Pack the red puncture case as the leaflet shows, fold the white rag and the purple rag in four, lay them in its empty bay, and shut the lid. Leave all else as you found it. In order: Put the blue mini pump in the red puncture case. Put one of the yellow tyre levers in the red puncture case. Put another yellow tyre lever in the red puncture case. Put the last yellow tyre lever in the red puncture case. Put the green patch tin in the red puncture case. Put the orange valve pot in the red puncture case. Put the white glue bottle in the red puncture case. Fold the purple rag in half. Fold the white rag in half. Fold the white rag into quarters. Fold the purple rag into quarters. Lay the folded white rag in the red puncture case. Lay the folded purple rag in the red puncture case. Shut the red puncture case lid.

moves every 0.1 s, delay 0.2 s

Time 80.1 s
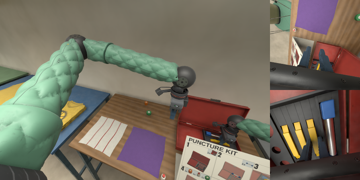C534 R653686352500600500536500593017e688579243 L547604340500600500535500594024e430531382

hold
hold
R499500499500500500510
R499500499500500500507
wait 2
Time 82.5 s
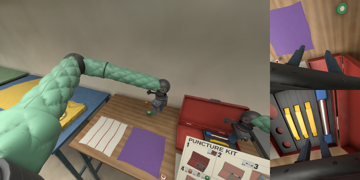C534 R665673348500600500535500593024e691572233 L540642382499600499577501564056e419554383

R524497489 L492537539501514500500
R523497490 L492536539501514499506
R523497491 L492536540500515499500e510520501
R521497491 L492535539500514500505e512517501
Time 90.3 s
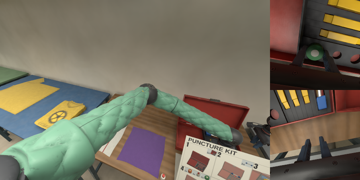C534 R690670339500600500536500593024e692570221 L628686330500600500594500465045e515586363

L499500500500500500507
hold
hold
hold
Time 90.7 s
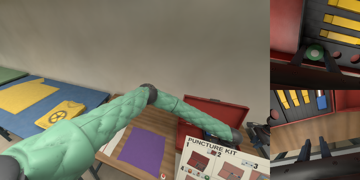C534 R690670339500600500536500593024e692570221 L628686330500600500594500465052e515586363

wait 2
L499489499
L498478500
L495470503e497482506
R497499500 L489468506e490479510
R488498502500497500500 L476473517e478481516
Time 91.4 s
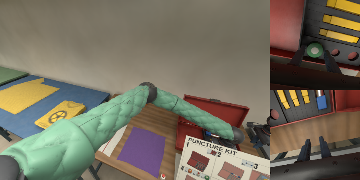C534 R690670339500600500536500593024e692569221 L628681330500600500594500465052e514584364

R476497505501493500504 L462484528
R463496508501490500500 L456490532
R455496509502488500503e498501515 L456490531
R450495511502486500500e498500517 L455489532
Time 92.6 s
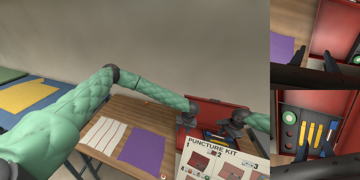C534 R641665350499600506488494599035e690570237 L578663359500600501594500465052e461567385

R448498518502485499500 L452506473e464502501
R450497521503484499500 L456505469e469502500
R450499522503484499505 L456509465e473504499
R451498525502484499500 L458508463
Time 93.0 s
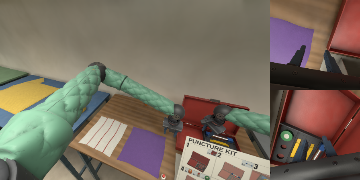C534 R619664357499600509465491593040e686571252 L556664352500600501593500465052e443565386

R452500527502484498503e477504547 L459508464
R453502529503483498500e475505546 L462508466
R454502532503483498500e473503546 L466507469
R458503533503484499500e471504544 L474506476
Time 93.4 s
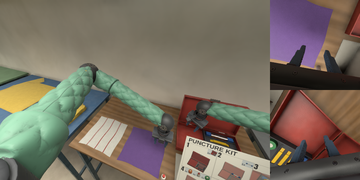C534 R598664368498599511443490581048e678573271 L538668337500600501594500465052e432567385

R458503535503484498505e469506543 L481504482
R461504537503484498500e467505542 L490502491
R463505538502484498500
R464505540503484498500
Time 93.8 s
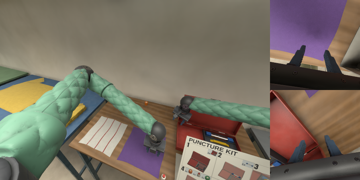C534 R579665383498599515424488564053e666574290 L526670326500600501594500465052e425570384

R465506542503485498505e462507537
R468507542503485497500e461506535
R469507544503484497500e458508534
R471508545503485497500e458508531
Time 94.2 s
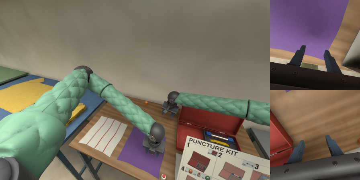C534 R563667400497598517411489544058e651576306 L526670325500600500594500465052e425570384

R472508546503486497505e456510529
R473509545503486497500e455511527
R474508545504485497500e453510526
R473508545504485497500e450512524
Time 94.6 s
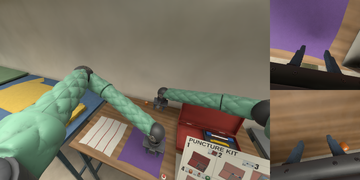C534 R550671420497598520403492522063e632579320 L526670325500600500594500465052e425570383

R474507544503486497504e447513522
R476508541503487497500e447514519
R478507538503488497500e448513516
R483505529503491498500e457512512
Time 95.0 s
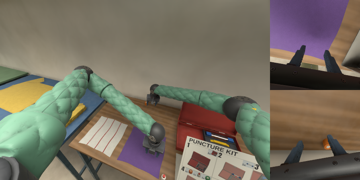C534 R538675440496597523400496499067e611583330 L526670325500600500594500465052e425570383

R489504519502494498500e467509507
R496502509502497499500
R500500502501499500500
hold
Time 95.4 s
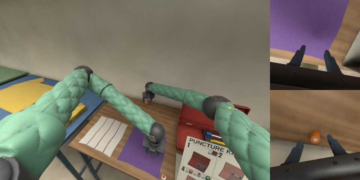C534 R530677453496597525401500484067e594587335 L526670325500600500594500465052e426570383

hold
hold
hold
R502499499
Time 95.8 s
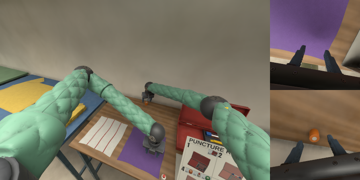C534 R529677454496597525401500483067e593588336 L526670325500600500594500465052e426570383

R503499498 L501501498
R502499498
hold
L501500499
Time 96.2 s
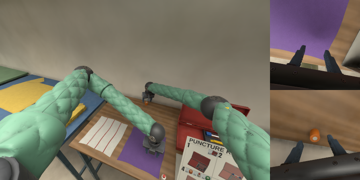C534 R530677454496597525401500484067e593587336 L526670325500600500594500465052e426570383

hold
R500503500500500500484
R500511503
R499517504501500500483
R499518504
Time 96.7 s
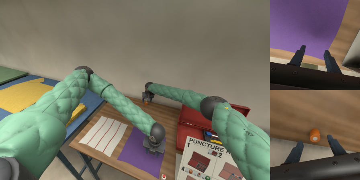C534 R530678455496597525401500484058e593588336 L526670325500600500594500465052e426570383

R500515503
hold
hold
hold
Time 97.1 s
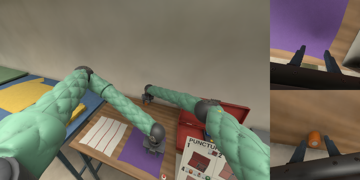C534 R529685457496597526401500484050e587593336 L526670325500600500594500465052e426570383

R501500498500500500460
R501500499500500500460
R501500499500500500460
hold
hold
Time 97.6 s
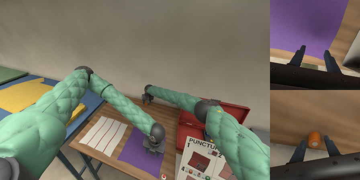C534 R530685457496597526401500484050e587593336 L526670325500600500594500465052e426570383

hold
R500499498500500500461
hold
hold
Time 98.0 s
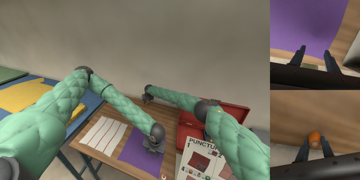C534 R530686457496597526401500484031e587593336 L526670325500600500594500465052e426570383

hold
R502489494
R503480488500498500500e518486499
R507476476500495500500
R512478464499493499500
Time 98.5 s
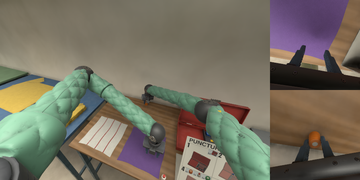C534 R530684456496597526401500484031e589592335 L526670325500600500594500465052e426570383

R516484455498491499500
R516490450497489499500e547487483
R517492447498488499500
R517491448498488500500
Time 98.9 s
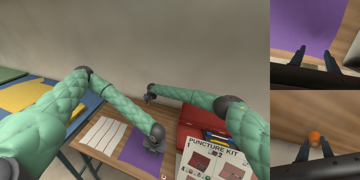C534 R534675442495597525403502474031e608584332 L526670325500600500594500465052e426570383

R518493447497488500500
R518492447497488499500e540488477
R517492448498488499500e537487477
R517492448498488500500e536491475
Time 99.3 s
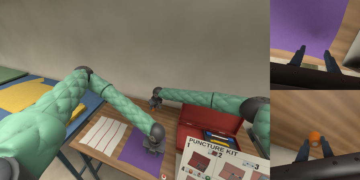C534 R541671420492597521410502457031e629579322 L526670325500600500594500465052e426570383

R519493448498488500500e535493473
R522494448498488499500e534493472
R525494448498487499500e535492469
R525495451498487500500e532493469
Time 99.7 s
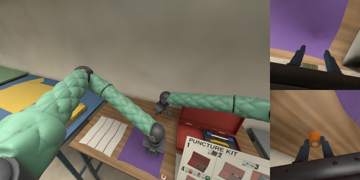C534 R549668398489598518419502442031e646573311 L526670325500600500594500465052e426570384

R528495454498487500500e532494466
R531497454499487500500e532495463
R534498455499487501500e532493460
R536498457499486501500
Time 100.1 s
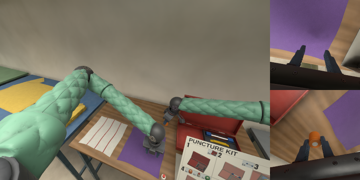C534 R560665377487598514432501427031e661569297 L526670325500600500594500465052e426570384

R538498460499486500500
R540500462499487500500
R542501465499487501500e524495455
R544502467499487501500e522495454
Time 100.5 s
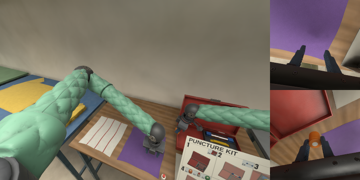C534 R576664359484598510448500415031e675566278 L526670325500600500594500465052e425570384

R545503470499487500500e520495455
R545504472500488500500e517496456
R547504475500488501500
R548504477500488501500
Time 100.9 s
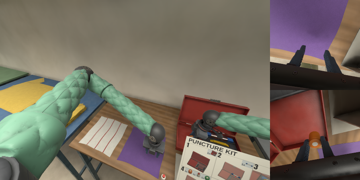C534 R595665345481598506465499406031e685564257 L526670325500600500594500465052e425570384

R549505478500488501500
R549505479500488501500e508498463
R548505479500488501500e506499466
R548505479500488501500e505499467
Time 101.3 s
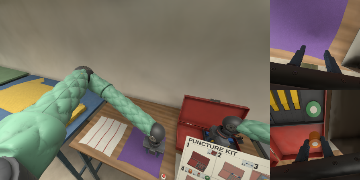C534 R616667335479598503483499401031e691564236 L526670325500600500594500465052e425570384

R548505479500489501500e504500468
R548505480500489501500e503500471
R544507480500489501500e501503477
R538508483501490501500e501501482
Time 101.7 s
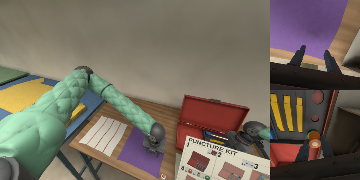C534 R638669326476597499501499400031e693563221 L526670325500600501594500465052e425570384

R527511488501493501500
R516512493500496500500
R506506497
hold
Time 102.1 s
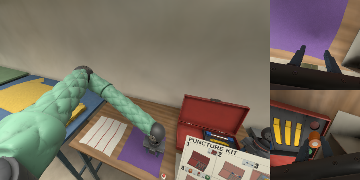C534 R655672319474597496515500401031e694563211 L526669325500600500594500465052e425570384

hold
hold
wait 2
R497500500
hold
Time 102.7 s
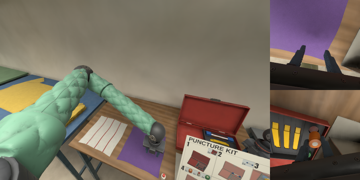C534 R657674319475597496517500401031e694563211 L526669325500600500594500465052e425569384

R498499500
hold
hold
R500510499e499499509
R500519499e499503513
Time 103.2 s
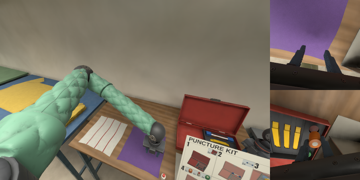C534 R657674319475597496517500401031e694563211 L526669325500600500594500465052e425569384

R499519499e499505512
R500515499e500505507
R500509500
R499508500
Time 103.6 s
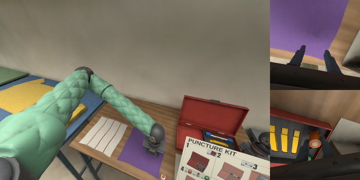C534 R657682319474597495517500401031e694566214 L526672325500600500594500465052e425571384

R498504499
R498502499
hold
hold
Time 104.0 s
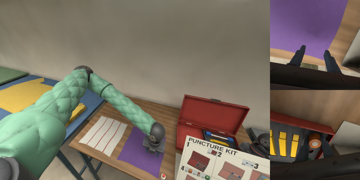C534 R657684319475597496517500401031e694566216 L526670325500600501594500465052e425570384

R499500499500500500510
R499500499500500500507
hold
hold
hold
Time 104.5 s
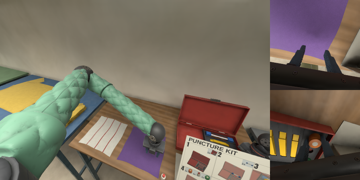C534 R657684319474597496517500401038e694566216 L526670325500600500594500465052e425570384

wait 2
R499489500 L502501495500497500500
R499478499 L505502489500493500503
R503470498 L508503484500490500500
R511469496500501498500 L509504481500488500505
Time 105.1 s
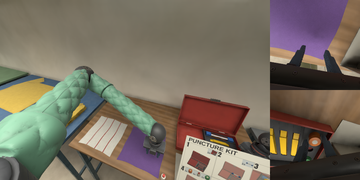C534 R657681319474597496517500401038e694565215 L527670324500600500595500468052e426570384

R527479490501500494500e500492482 L511505478500486499500
R543492484502500491500e500492478 L512505478500485499500
R551497481502500490500 L513505477500485500500
R551498481501500490500 L512505477500486500503
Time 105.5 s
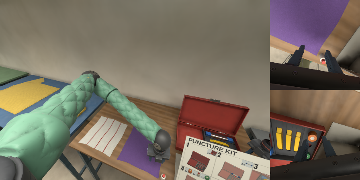C534 R666672316480598497516500401038e694563207 L532673316500600500599500486057e433578384

R547497483501500491500 L511503479500487500500
R541498484501500492500 L509504481500488500500
R533499487501500493500 L507504484500490500500
R523499492501500494500 L506502489500493499500
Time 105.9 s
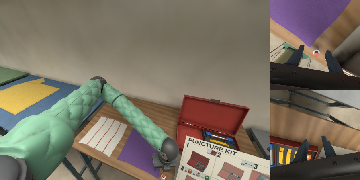C534 R687671308493600499516500401038e693562196 L537674307499600500600500507060e442586383

R512499496 L503501494500496499500
R502499498
R499499499
hold
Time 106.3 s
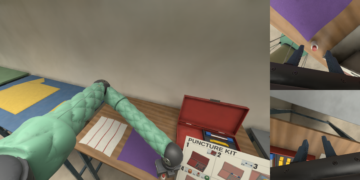C534 R696671305500600500516500401038e693562191 L539675303500600500599500517060e447591382

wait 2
L498500500
L497501500
L497501500
hold
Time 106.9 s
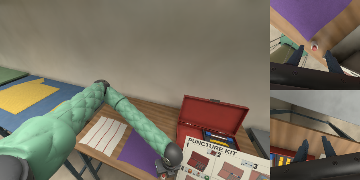C534 R696671305500600500516500401038e693562191 L539675303500600500599500517060e447591382

L499500500
hold
L499504498500500500484
L500512496
L500518497500500500483
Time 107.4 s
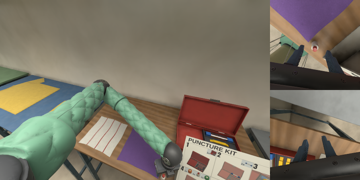C534 R696671305500600500516500401038e693562191 L539675303500600500599500517060e446591382

L500519498
L499518499
L499517499
L499512499
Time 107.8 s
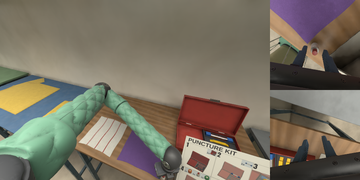C534 R696671305500600500516500401038e693562191 L539682302500600500599500517043e447595381

hold
hold
L499500500500500500460
L499501500500500500460
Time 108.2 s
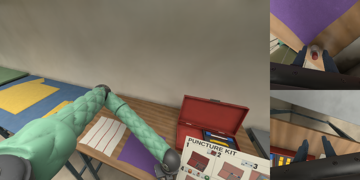C534 R696671305500600500516500401038e693562191 L539686302500600500599500516043e447599380

L499501499500500500463
hold
hold
hold
L498489501
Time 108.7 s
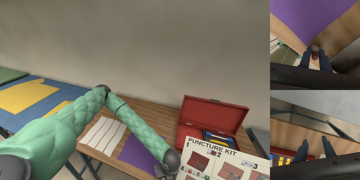C534 R696671305500600500516500401038e693562191 L539686302500600500599500516022e447599380

L498477505500501500500e499480506
Re501498505 L498469514500502500500
L497464523500502500500
L495463534500503500500
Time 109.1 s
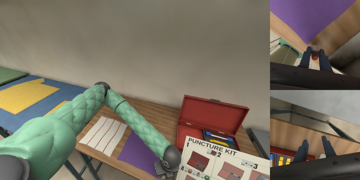C534 R696670305500600500516500401038e693562191 L539680304500600500599500515022e447594382

L494466540500504500500
L494466542500504500500
L495465543500504500500
L498464543500504500500
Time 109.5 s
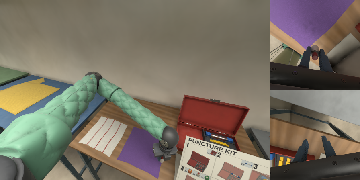C534 R696671305500600500516500401038e693562191 L537664319500600500599500510022e437579384

L502465539500504500500
L513463535501505500500
L524464528501505500500
Re501500504 L536467517500505500500e531478503
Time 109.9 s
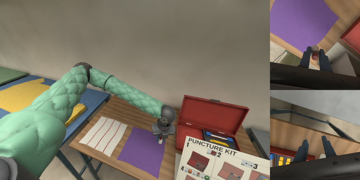C534 R696671305500600500516500401038e693562191 L538648337500600500600500504022e426565385

L544472507500505500500e543482503
L548477499500505500500e548489502
L551479495500504499500e551491500
L550481493500504499500
